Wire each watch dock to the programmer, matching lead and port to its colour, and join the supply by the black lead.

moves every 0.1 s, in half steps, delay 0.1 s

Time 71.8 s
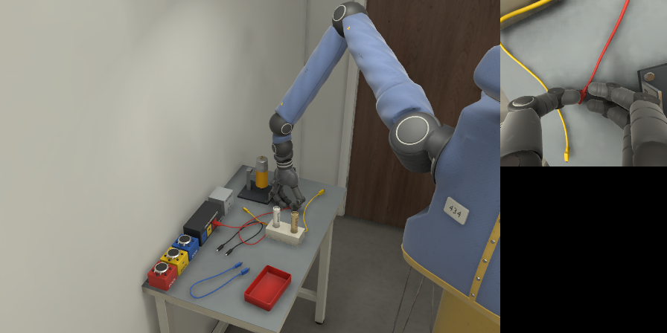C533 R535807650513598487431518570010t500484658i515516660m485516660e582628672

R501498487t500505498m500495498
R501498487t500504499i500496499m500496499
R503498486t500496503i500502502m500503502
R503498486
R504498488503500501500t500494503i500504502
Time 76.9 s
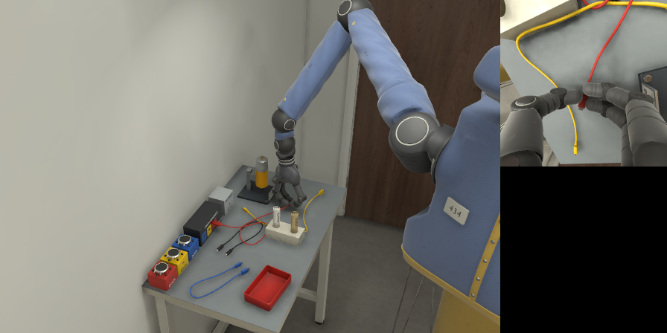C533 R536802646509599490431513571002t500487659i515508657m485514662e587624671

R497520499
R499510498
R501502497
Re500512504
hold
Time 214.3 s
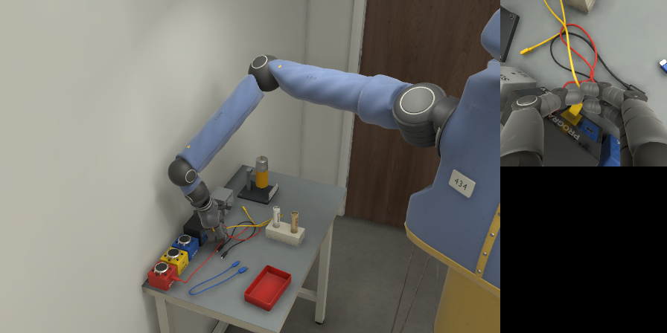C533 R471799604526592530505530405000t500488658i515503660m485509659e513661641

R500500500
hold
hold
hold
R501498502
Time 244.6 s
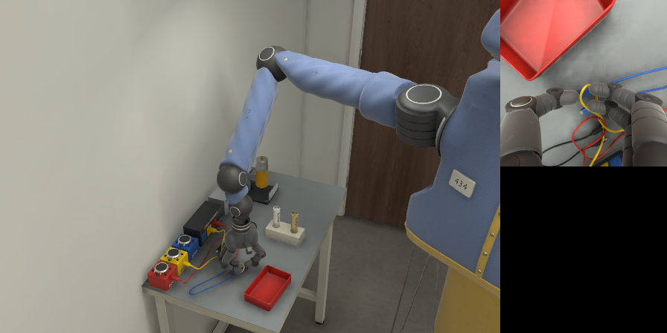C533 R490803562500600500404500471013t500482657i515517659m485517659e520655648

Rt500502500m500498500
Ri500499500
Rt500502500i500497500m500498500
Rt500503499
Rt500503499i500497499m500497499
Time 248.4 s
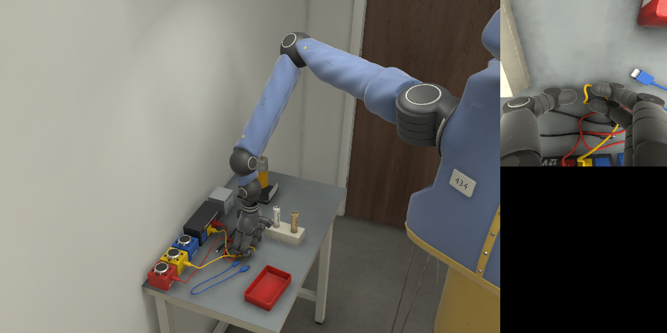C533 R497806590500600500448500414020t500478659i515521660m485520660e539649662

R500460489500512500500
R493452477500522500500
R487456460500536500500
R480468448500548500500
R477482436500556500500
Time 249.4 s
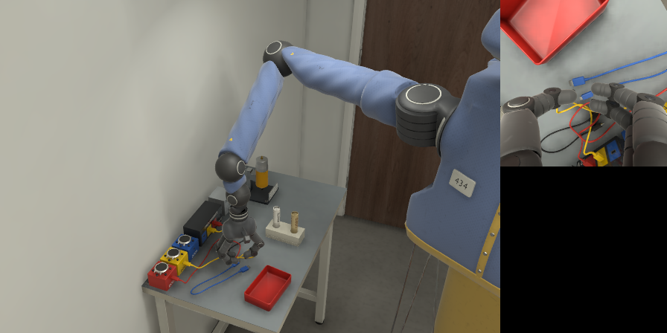C533 R488796564501600500403501475020t500478659i515521660m485521660e525653652

R484504437499548498500
R488502447499538498500
R492500458500530500500
R495500472500522500500
R499500486
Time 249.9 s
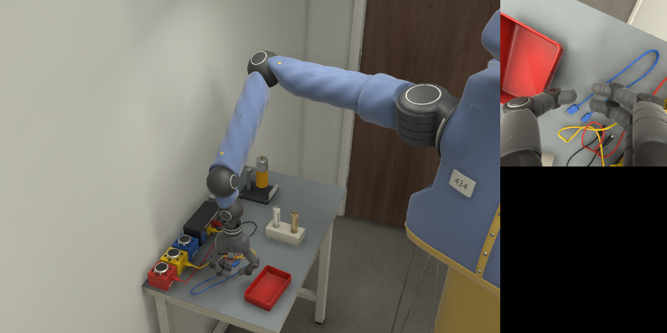C533 R484798550502600500401502513020t500478659i515521660m485521660e512657641

hold
hold
R498502527499500496500t500503500i500497500m500497500
R493508554499500492500t500503499i500499499m500499499
R492512572498498488500t500504499i500497499m500497499
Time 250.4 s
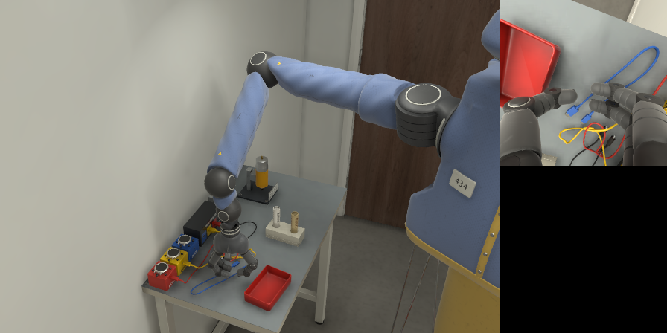C533 R483799553504600499401504516018t500479659i515520660m485519660e512658640

R490516573498498488500t500501500i500499500m500499500
R494526550499500492500t500502499i500498499m500498499
R498534522t500504498i500496499m500496499
R502528506t500499500i500499500m500499500
R502516499500500500500t500498501m500501501
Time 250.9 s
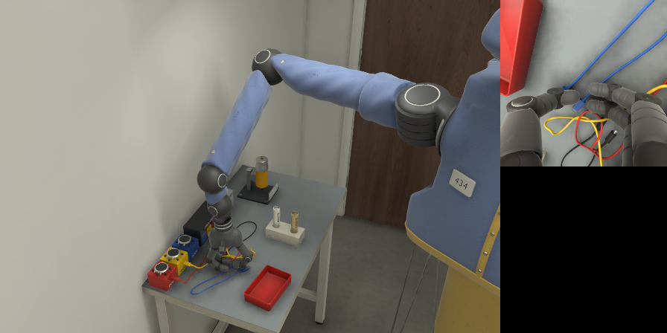C533 R481806566512599498402512515010t500483657i515516659m485516659e516657644

R502504499
Rt500499501i500502502
Ri500503503
Rt500499501
Ri500504503
R503498503500498500500i500504503
R505496507t500499501i500505504
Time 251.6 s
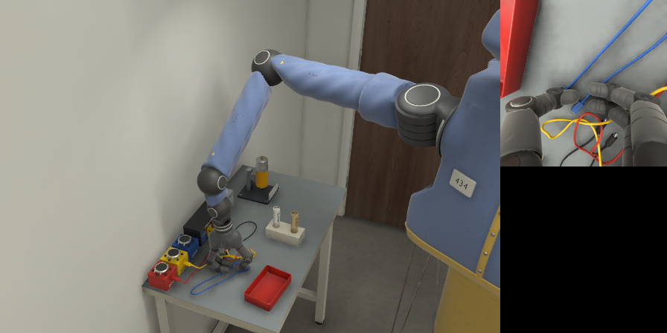C533 R481807565512599498402512515012t500481658i515515658m485518660e515657644

R505498507t500499501i500505504
R504502505t500500501i500505504
hold
R503502503502500499500
hold
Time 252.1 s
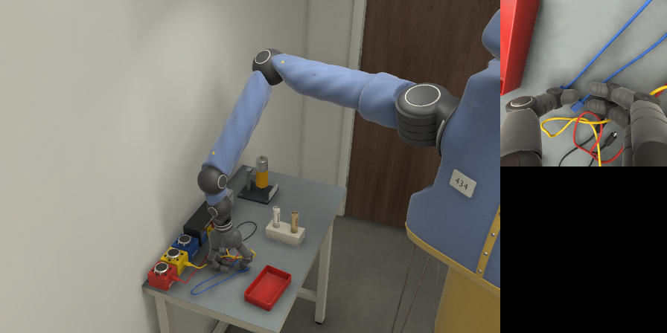C533 R481807566512599497402512514013t500481659i515516660m485518660e516657644

Ri500506504
hold
Rt500505500i500497502m500495500
Ri500496501
Rt500505499i500495500m500495500
Rt500504499i500501500m500495500
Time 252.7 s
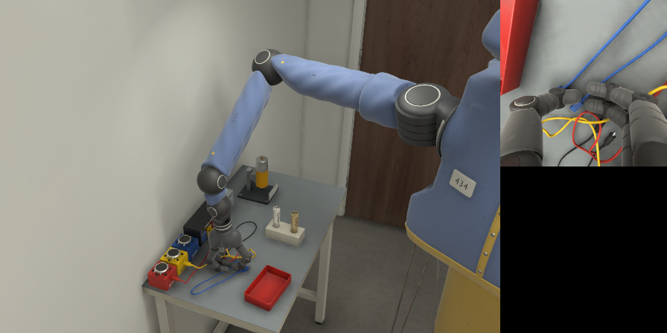C533 R481807566511599498402512514006t500485659i515514660m485514660e516657644

Rt500504500i500501500m500495500
Rm500495500
Rt500504500i500501501m500501500
Rt500502498i500498500m500497498
Rt500506495i500494498m500493496
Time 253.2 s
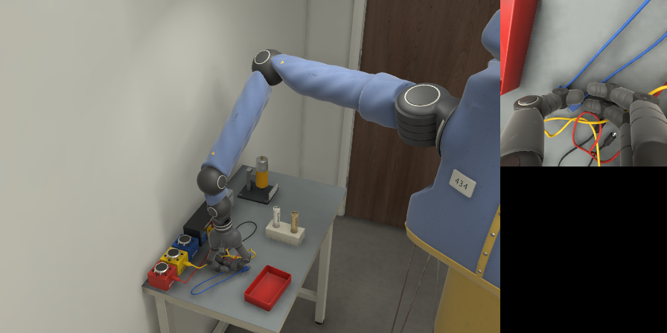C533 R481807566512599498402512514000t500490659i515515659m485511661e516657644

Rt500509494i500491497m500489495
Rt500508495
Rt500505497i500496499m500494498
R504498499t500504498i500500501m500495498
Rt500502499i500502502m500497499
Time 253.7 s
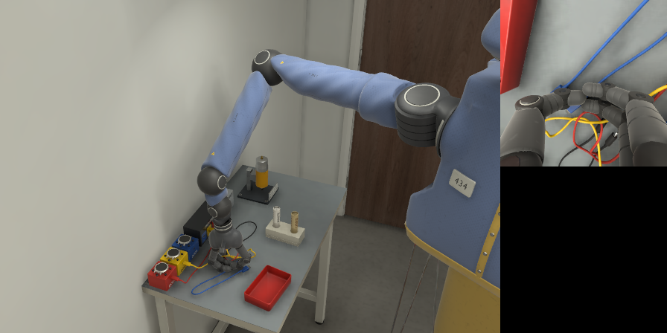C533 R481808567512599498402512514000t500492657i515508657m485507659e516657644

Rt500501499i500502502
R502494499
R502488499
R502484499m500497499
R504478499t500502499
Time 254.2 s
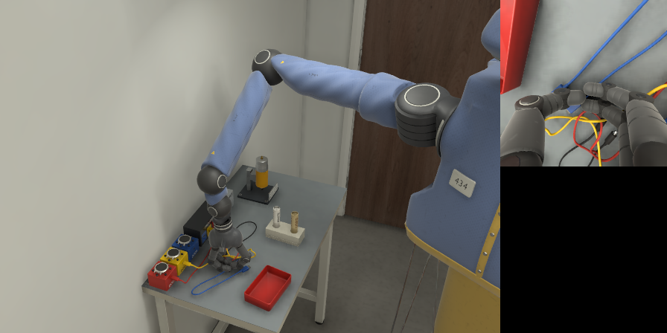C533 R481807566512599498402512514000t500492658i515509658m485507659e516657644

R504470499
R502462499
R502466499
R502480499
hold
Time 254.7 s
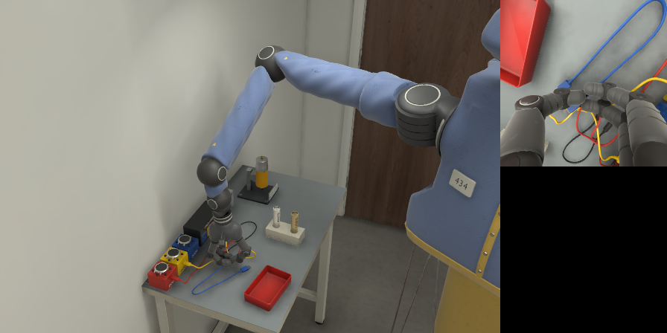C533 R481799566512599498402512514000t500492658i515509659m485507660e518655647

hold
hold
R500480504500492500500
R495466508498480501500
R492468507497464499500
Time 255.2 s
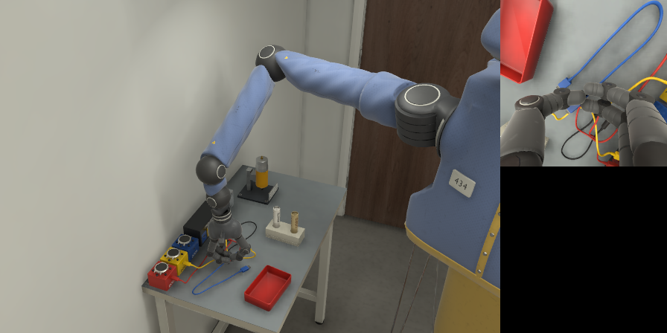C533 R480797567512599498401512509000t500492658i515509659m485507660e519655647

R494480507497452497500
R493488505497446497500
R494488507499444496500
R494490507499444496500
R493492509499446496500
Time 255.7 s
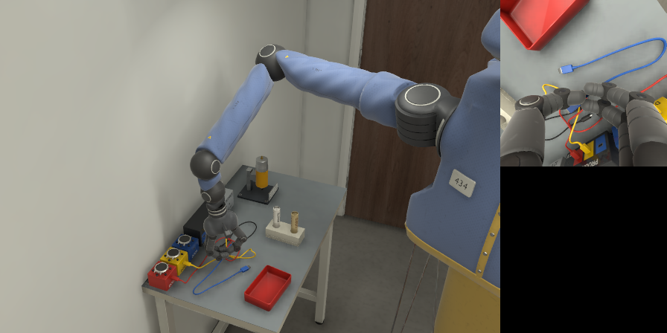C533 R478793569514599501406514468000t500492658i515509659m485507660e519654647

R493492509499446496500
R493494509499444496500
R492496507499444496500
R492496507500444496500
R490496508500444496500
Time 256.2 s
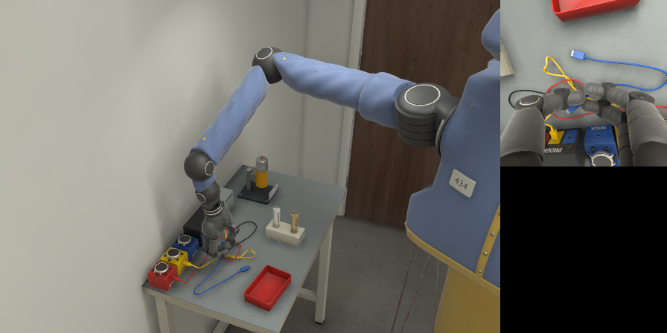C533 R476792572516598507435516425000t500492658i515509659m485507660e516655644

R492498507501444497500
R493500509503444497500
R493500509503446497500
R492502507502444495500
R494502507502446495500
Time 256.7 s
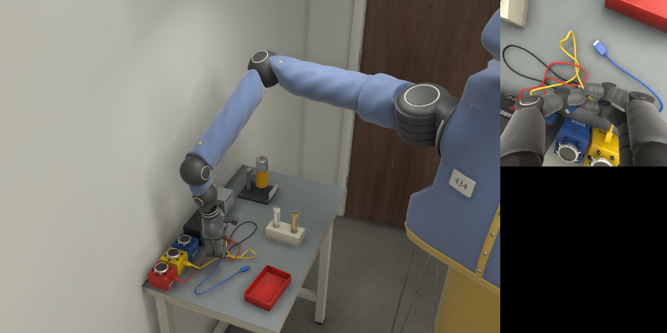C533 R472792574514598515483518403000t500492658i515509659m485507660e512657641

R496504506503444497500e487500490
R497508508504448499500
R492514507504460499500
R495520508502474499500
R496512506500488500500
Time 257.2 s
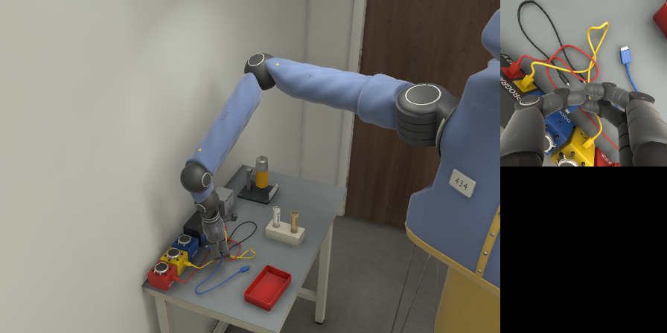C533 R470796577508597523532520407000t500492658i515509659m485507660e510658638

hold
R502496499501500502500
hold
hold
R486498503
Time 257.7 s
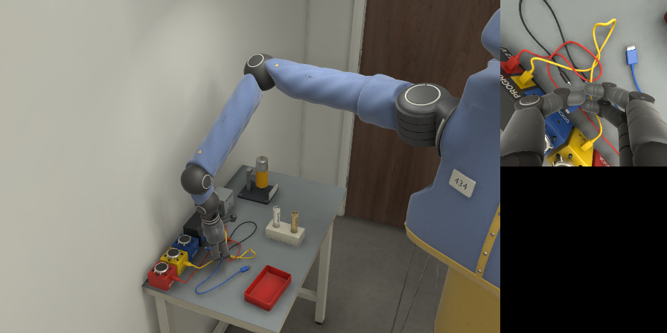C533 R469797577507597524535520408000t500492658i515509659m485507660e509658638

R471498507
R471498507
R481498505
R493498503
R500496500
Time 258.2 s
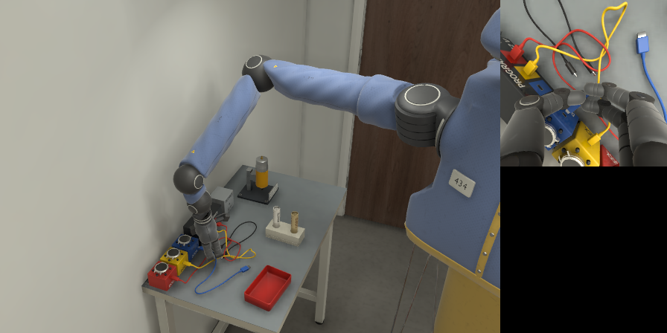C533 R463798579507597524535520408000t500492658i515509659m485507660e508659636

hold
hold
hold
R498494501
R494492502500502500500
R494496500
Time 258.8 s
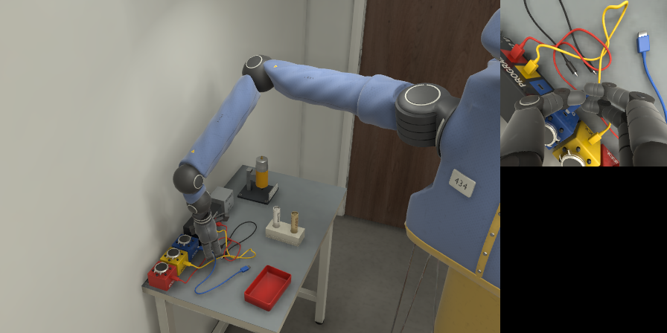C533 R462798579507597524535520408000t500492658i515509659m485507660e508659636

R496502500
R496504501
R494506502
R494506502
R496504500
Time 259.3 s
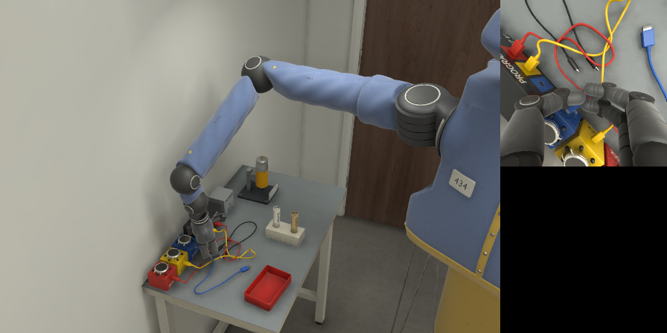C533 R461798579507597524534520408000t500492658i515509659m485507660e507659635

R497504499
R500504500
hold
hold
R500496500
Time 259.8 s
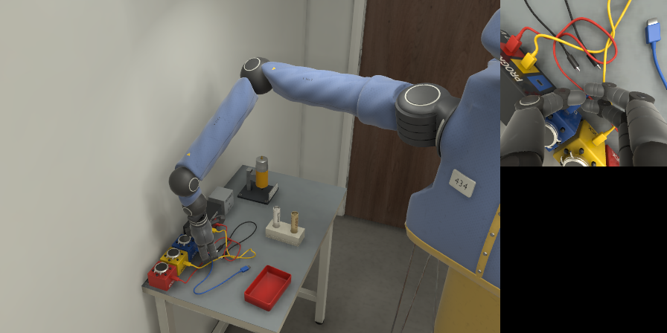C533 R459801579507597524534520408000t500492658i515509659m485507660e506660634

hold
hold
R504490500
R510486498
hold
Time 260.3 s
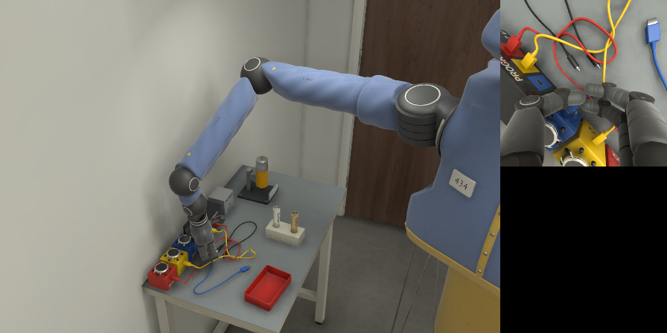C533 R459800579507597524534520408000t500492658i515509659m485507660e507660635

hold
R502498499
R500500500
R498502501
R498504501
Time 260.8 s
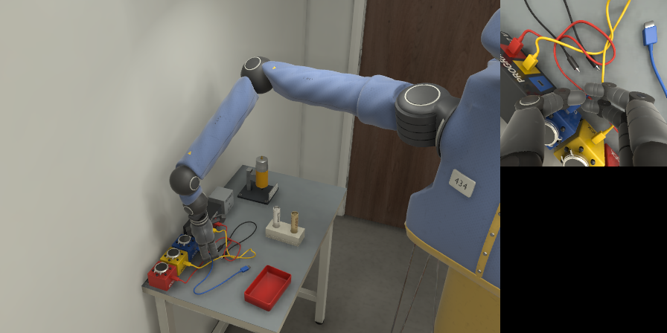C533 R460800579507597524534520408000t500492658i515509659m485507660e507660635

R498504501
R498502501
R499500503
hold
hold
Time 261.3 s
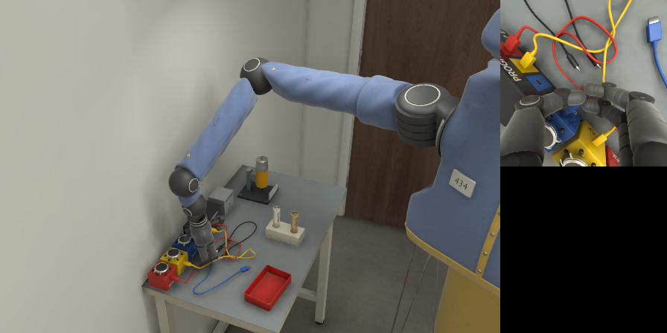C533 R459801579507597524534520408000t500492658i515509659m485507660e506660634

hold
R498496501
R496496501
R496496501500502500500
R494496502500504500500
R493496503500504500500
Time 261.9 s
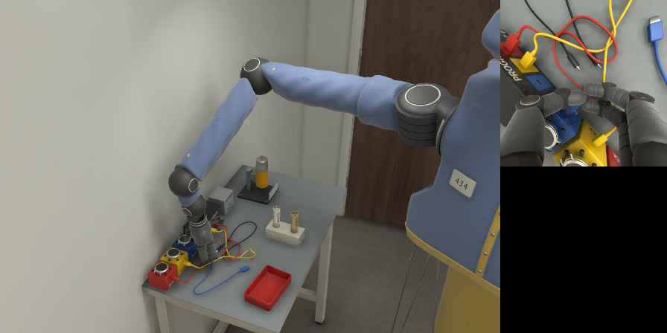C533 R459801580507597524534520408000t500492658i515509659m485508660e506660634

R493496503500506500500
R493496503500506500500
R491496504500504500500
R491496504500504500500
hold
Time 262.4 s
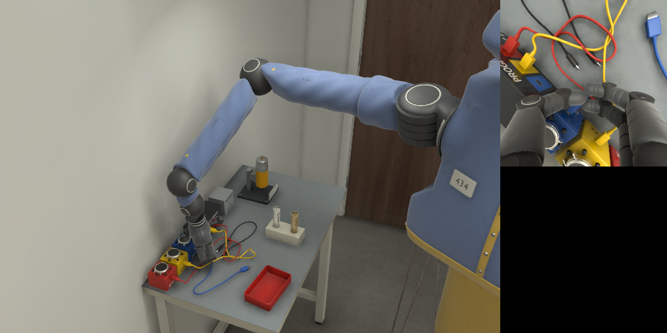C533 R458801580509597524531520407000t500493658i515510659m485508660e506661633

hold
R493496505502502499500
hold
R496494506504502499500
R496494506506502498500
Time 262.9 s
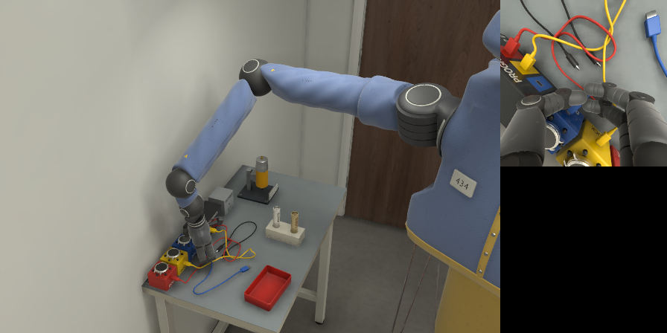C533 R458801580509596525529521407000t500494658i515510659m485509660e505661632

R496494506506500498500
hold
hold
R493496505
R491496505500502500500
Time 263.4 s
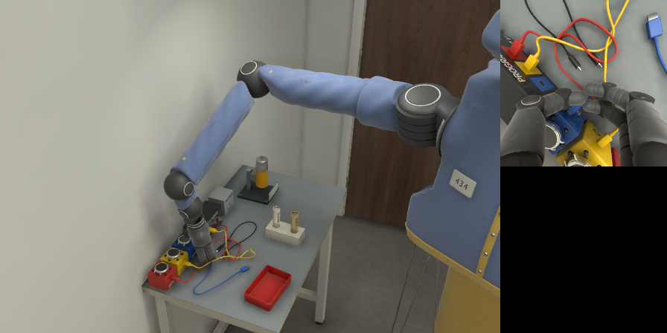C533 R458801580511595528530524408000t500494658i515510659m485509660e504662631

R490496506
hold
hold
hold
hold
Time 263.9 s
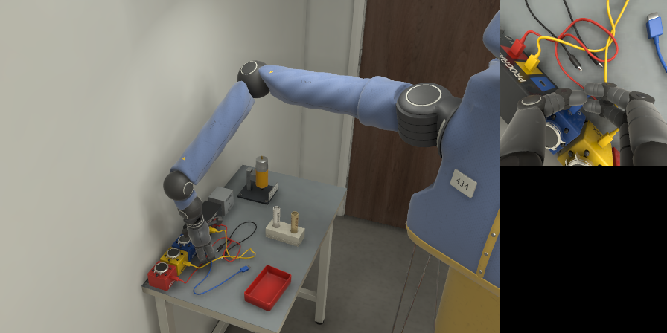C533 R458801580511595528530524407000t500494658i515510659m485510660e503662631

R491494504
R491494504
R489494504
hold
hold
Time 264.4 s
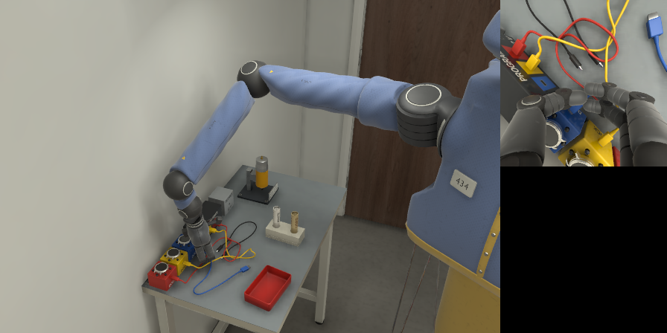C533 R458801581511595528529524407000t500494657i515510659m485510660e503662631

R493498503
hold
hold
R491498505500502500500
hold
R490496506500504500500
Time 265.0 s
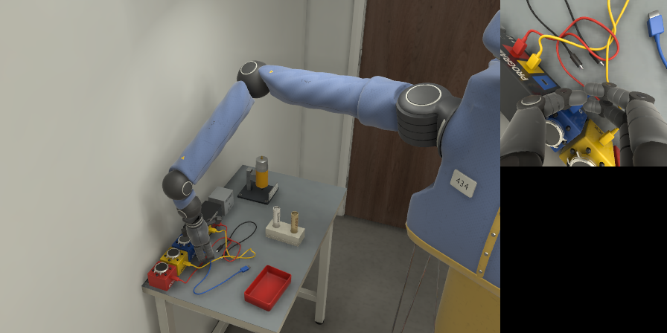C533 R457800581511595528529524407000t500494657i515510659m485510660e503662630

R489496504
R487496505
R487496505498504501500
R487498505
R486498503500502500500
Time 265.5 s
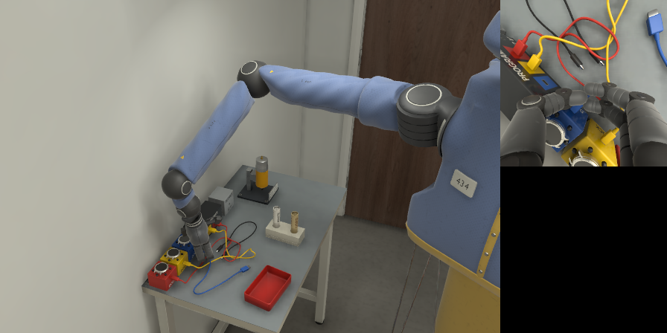C533 R457800581511595528527524407000t500494657i515510659m485510660e503662630

R486498503
R487500505t500501499i500499500m500492498
hold
R490498506t500502498i500498499m500491497
R489498504
hold
Rt500503498i500497499m500490497
hold
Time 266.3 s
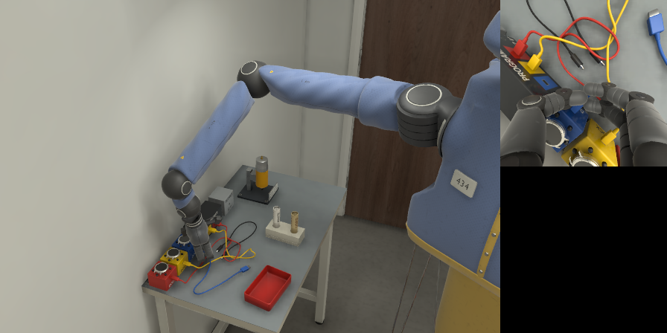C533 R457800581511595528528524407000t500495657i515508658m485511661e503662630

Rt500504497m500489496
hold
Rt500505496i500497498m500488495
R487498505
R487496505
R487496505t500506496i500496498m500487495
hold
Rt500507495i500495498m500486494
R487498505
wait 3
R491498504t500505496i500497498m500487495
R494498502t500496499i500504500m500497497
R498498501t500485502i500512502m500507499e497494497
R500498500t500482503i500514502m500511499
